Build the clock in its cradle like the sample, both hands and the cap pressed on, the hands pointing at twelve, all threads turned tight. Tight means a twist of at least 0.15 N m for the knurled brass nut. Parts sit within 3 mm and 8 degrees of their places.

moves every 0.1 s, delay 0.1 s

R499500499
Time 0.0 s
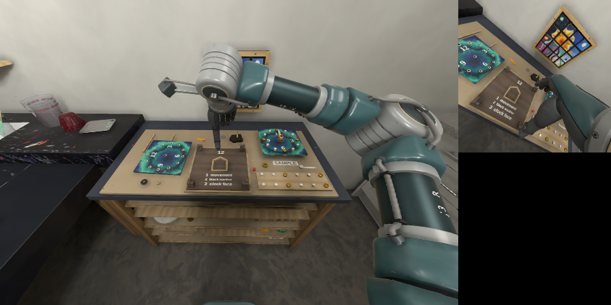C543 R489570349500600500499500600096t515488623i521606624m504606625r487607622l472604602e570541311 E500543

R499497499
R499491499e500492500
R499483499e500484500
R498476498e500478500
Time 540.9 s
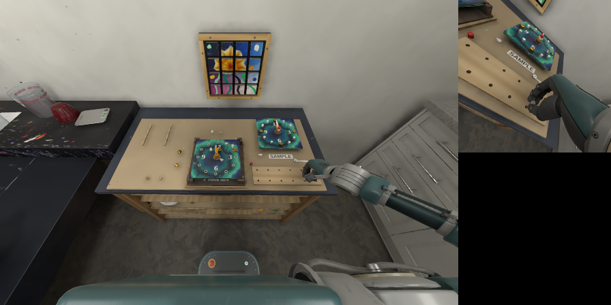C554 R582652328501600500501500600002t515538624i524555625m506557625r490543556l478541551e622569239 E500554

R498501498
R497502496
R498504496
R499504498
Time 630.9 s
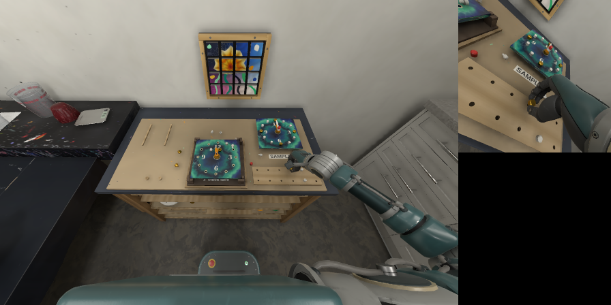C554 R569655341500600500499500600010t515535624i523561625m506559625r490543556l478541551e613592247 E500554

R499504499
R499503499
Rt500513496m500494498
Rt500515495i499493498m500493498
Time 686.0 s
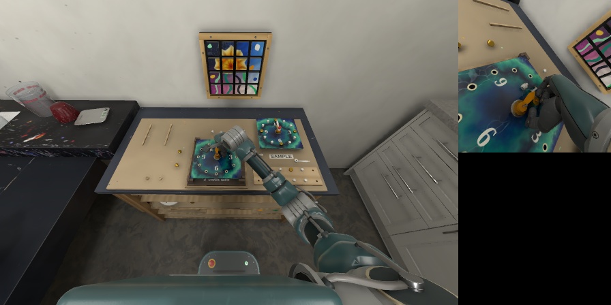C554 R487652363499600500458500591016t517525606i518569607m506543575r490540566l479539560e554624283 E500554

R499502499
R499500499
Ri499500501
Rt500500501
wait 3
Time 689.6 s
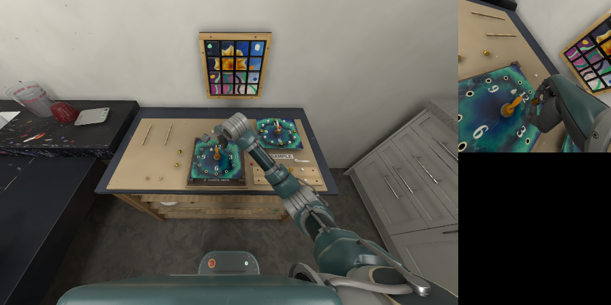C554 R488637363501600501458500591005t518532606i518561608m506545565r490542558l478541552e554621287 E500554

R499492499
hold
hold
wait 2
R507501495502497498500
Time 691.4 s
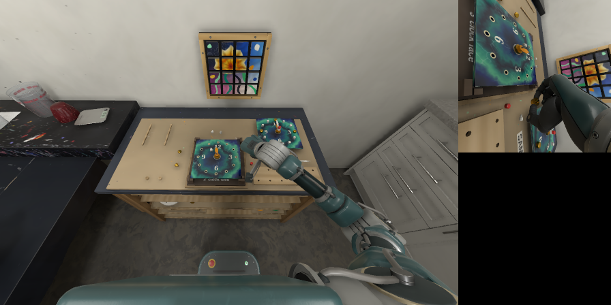C554 R524640350529588538425496566005t518532606i518561608m506545565r490542558l478541552e592614266 E500554

R531506484510489488500
R521507486512492489500
R510508487514496490500
R502507488516498490500t499501499i501495497m500500501
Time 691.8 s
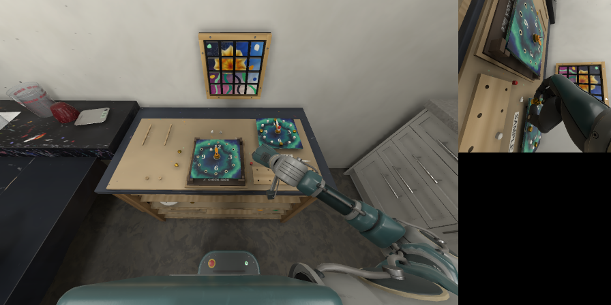C554 R537643345536573558415500553005t518532606i518561608m506545565r490542558l478541552e604606252 E500554

R499507488516498490500
R498507488517498490500
R498507488517498491500e492512473
R498506489517499490500
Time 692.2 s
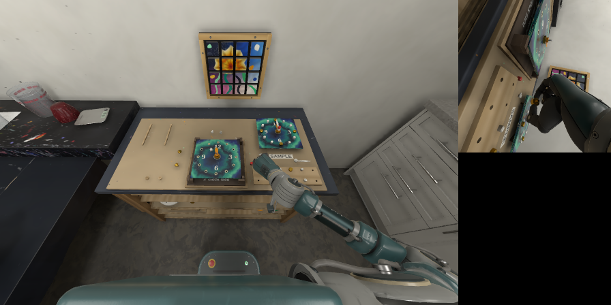C554 R538645341543552574414499551005t517532606i519560608m506545566r490542558l478541552e602611241 E500554

R499506489517499490500
R499507490516499491500
R499507490514498491500
R499509493511499493500
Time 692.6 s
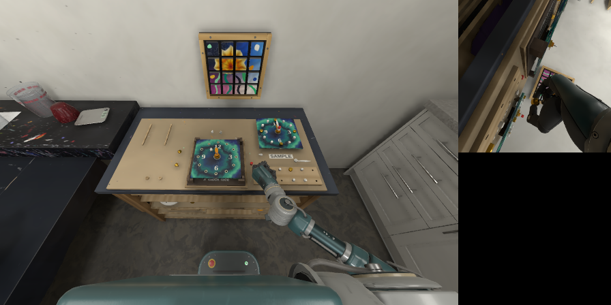C554 R538647337547529584413499549005t517532606i519560607m506545566r490542558l478541552e596617230 E500554

R499513495507499495500
R499514498504499497500
R499513499
R499508499
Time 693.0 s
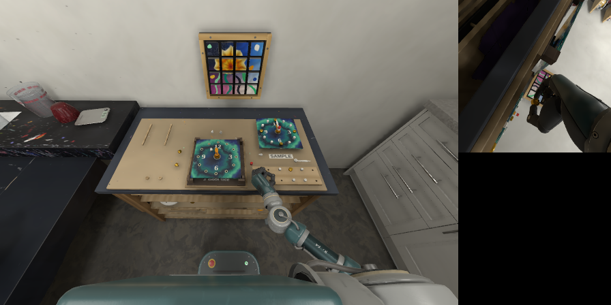C554 R538652336547518587412500547005t517532606i519560607m506545566r490542558l478541552e592620226 E500554

hold
hold
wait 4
R500499501
hold
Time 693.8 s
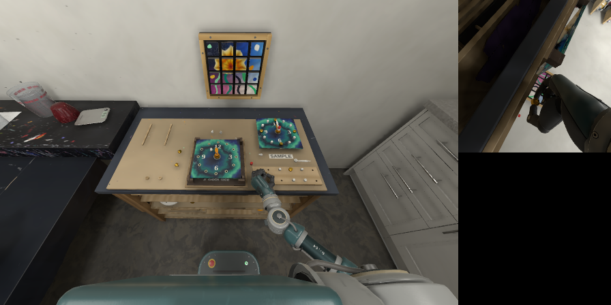C554 R538653335547518587412500547005t517532606i519560607m506545566r490542558l478541552e592620225 E500554

hold
R499499499
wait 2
R499502500
R499504500
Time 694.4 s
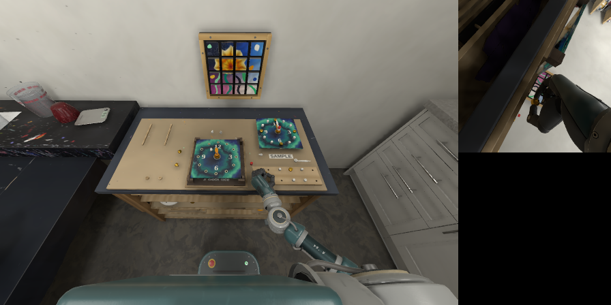C554 R538653336547518587412500547005t517532606i519560607m506545566r490542558l478541552e592620225 E500554

R499504499
R499504499
R499504499
R499504500
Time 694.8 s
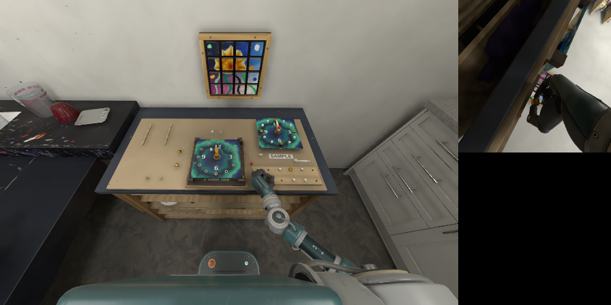C554 R538655336547518587412500547005t517532606i519560607m506545566r490542558l478541552e591620225 E500554

R499503500
R499503500
R499502499
R499501499
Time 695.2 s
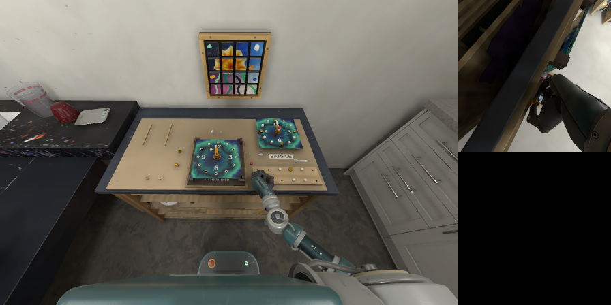C554 R538656336547518587412500547005t517532606i519560607m506545566r490542558l478541552e591621225 E500554

R499501499
R499502500
hold
R499501499
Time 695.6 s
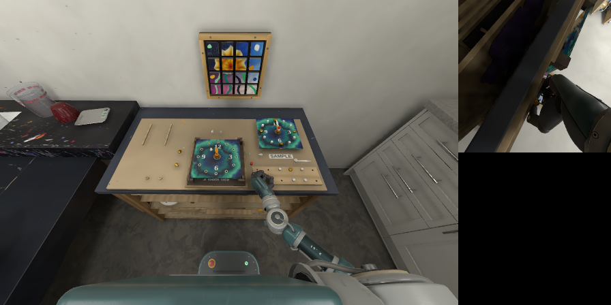C554 R538657336547518587412500547005t517532606i519560607m506545566r490542558l478541552e590621225 E500554

R499501499
R499502499
hold
R499501500
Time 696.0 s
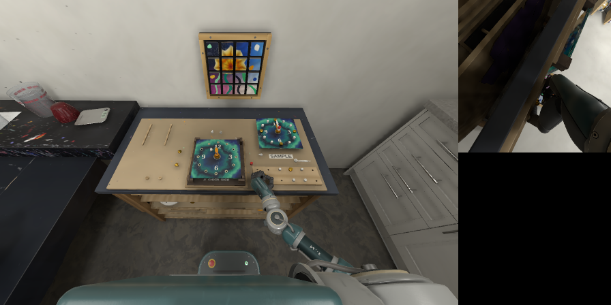C554 R538658336547518587412500547005t517532606i519560607m506545566r490542558l478541552e590622225 E500554

R500502500
R499500500
R499499499t501502500
hold
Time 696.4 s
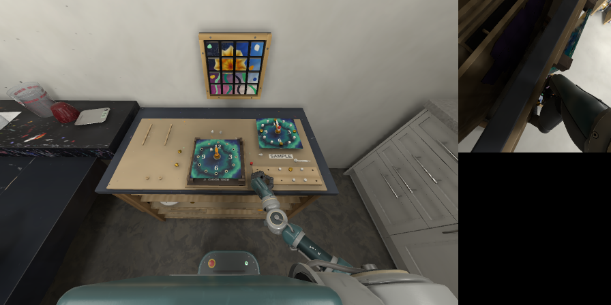C554 R538658336547518587412500547005t517532606i519560607m506545566r490542558l478541552e590622225 E500554

Rt501502499m500500499
hold
hold
hold
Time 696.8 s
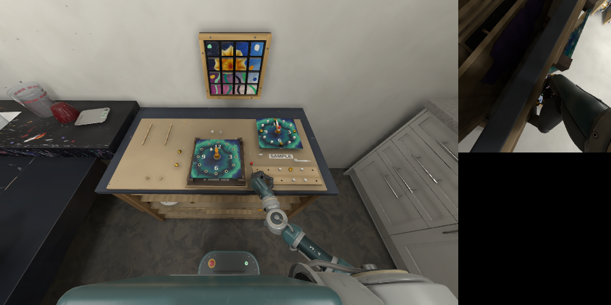C554 R538658336547518587412500547005t518532607i519560607m506545565r490542558l478541552e590622225 E500554

Rt500501499i500498499
Rt500499500i500500501
Ri500501500
Rt500498500i500502499
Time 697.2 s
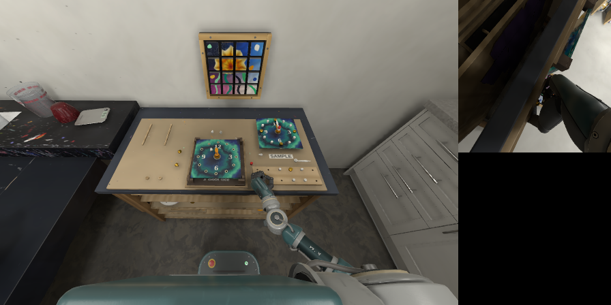C554 R538658336547518587412500547007t518531607i518561608m506545565r490542558l478541552e590622225 E500554

Rt500497500i500502499
Rt500496501i500503500
Rt499493501i499508500m500499504r500499503l500500502
Rt499495500i499507500m500500506r500497503l500500503
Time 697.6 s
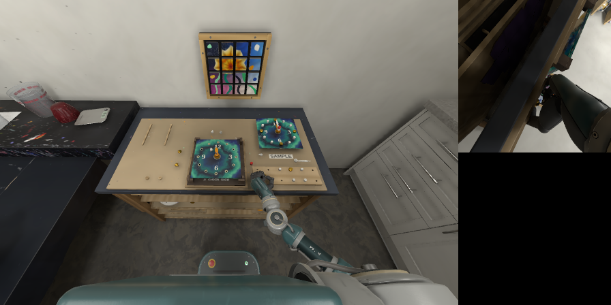C554 R538658336547518587412500547011t518528607i518563607m506545565r490542558l478541552e590622225 E500554

Rt499497499m500499507r500497504l500499503
Rm500500505r500499503l500500503
Rt500500499
Rm500500502r500500502l501500502
